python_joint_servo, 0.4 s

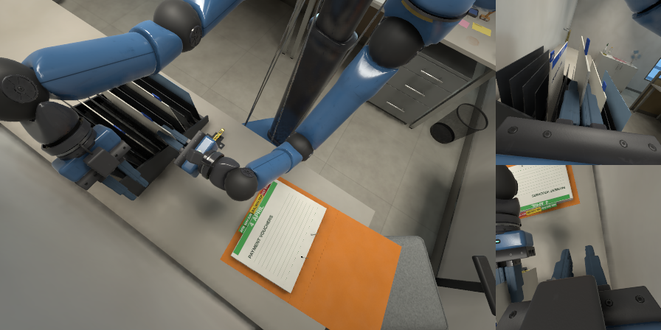R joints -13 83 31 32 -108 -76, 715 48 319, -8 50 -86, 98 18 1, 22. L joints -4 26 101 80 -81 138, 587 -34 274, 17 -98 -5, -97 -17 17, 6. Torso joints 607. Base. Camera 681 260 760, -34 -19 -92, -69 71 11
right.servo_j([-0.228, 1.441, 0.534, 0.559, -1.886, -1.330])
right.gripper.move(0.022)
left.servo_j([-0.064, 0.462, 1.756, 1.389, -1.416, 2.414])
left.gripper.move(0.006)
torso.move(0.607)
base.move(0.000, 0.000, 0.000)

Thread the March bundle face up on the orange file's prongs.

right.servo_j([-0.229, 1.440, 0.536, 0.558, -1.887, -1.329])
left.servo_j([0.155, 0.428, 1.814, 1.525, -1.590, 2.418])
left.gripper.move(0.000)
